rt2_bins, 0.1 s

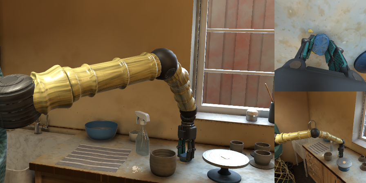R 867 -608 32, -1 0 -100, -52 -85 0, 43. Camera -658 -793 609, 95 28 -17, 29 -96 2

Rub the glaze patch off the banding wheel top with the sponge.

0 136 133 128 128 128 128 159
